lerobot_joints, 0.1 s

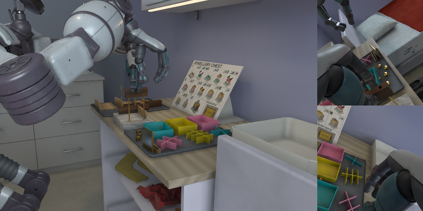R joints 110 60 -51 129 -114 97 -122, 653 -234 257, 0 0 -100, 100 0 0, 18, tips 21 39 153, 34 77 154, 9 77 154. L joints 127 48 -84 121 99 -56 -5, 609 5 179, -1 -5 -100, -23 97 -4, 8, tips 21 -42 152, 33 -70 154, 9 -71 154. Torso joints 291. Base. Camera 529 -1208 388, 15 96 -23, 99 -15 0
{"right_j1.pos": 110.4, "right_j2.pos": 60.2, "right_j3.pos": -51.2, "right_j4.pos": 128.7, "right_j5.pos": -113.9, "right_j6.pos": 97.3, "right_j7.pos": -121.6, "right_grip.pos": 15, "right_thumb_x.pos": 21.1, "right_thumb_y.pos": 38.8, "right_thumb_z.pos": 153.4, "right_index_x.pos": 33.9, "right_index_y.pos": 77.3, "right_index_z.pos": 154.2, "right_middle_x.pos": 8.8, "right_middle_y.pos": 76.7, "right_middle_z.pos": 154.5, "left_j1.pos": 127.4, "left_j2.pos": 47.9, "left_j3.pos": -84.3, "left_j4.pos": 120.7, "left_j5.pos": 98.5, "left_j6.pos": -56.1, "left_j7.pos": -4.5, "left_grip.pos": 7, "left_thumb_x.pos": 21.2, "left_thumb_y.pos": -41.7, "left_thumb_z.pos": 152.3, "left_index_x.pos": 33.3, "left_index_y.pos": -70.1, "left_index_z.pos": 154.3, "left_middle_x.pos": 8.6, "left_middle_y.pos": -70.8, "left_middle_z.pos": 154.0, "t1.pos": 290.5, "forward.pos": 0.0, "left.pos": 0.0, "turn_left.pos": 0.0}

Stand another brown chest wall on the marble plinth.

{"right_j1.pos": 110.4, "right_j2.pos": 60.2, "right_j3.pos": -51.2, "right_j4.pos": 128.7, "right_j5.pos": -113.9, "right_j6.pos": 97.3, "right_j7.pos": -121.6, "right_grip.pos": 15, "right_thumb_x.pos": 21.1, "right_thumb_y.pos": 38.3, "right_thumb_z.pos": 152.8, "right_index_x.pos": 34.0, "right_index_y.pos": 77.5, "right_index_z.pos": 154.2, "right_middle_x.pos": 8.8, "right_middle_y.pos": 76.9, "right_middle_z.pos": 154.6, "left_j1.pos": 124.5, "left_j2.pos": 48.1, "left_j3.pos": -85.4, "left_j4.pos": 121.2, "left_j5.pos": 95.3, "left_j6.pos": -54.2, "left_j7.pos": -4.8, "left_grip.pos": 0, "left_thumb_x.pos": 23.4, "left_thumb_y.pos": -62.8, "left_thumb_z.pos": 145.1, "left_index_x.pos": 31.4, "left_index_y.pos": -59.3, "left_index_z.pos": 150.3, "left_middle_x.pos": 8.1, "left_middle_y.pos": -62.0, "left_middle_z.pos": 149.8, "t1.pos": 290.5, "forward.pos": 0.1, "left.pos": -0.1, "turn_left.pos": 0.0}
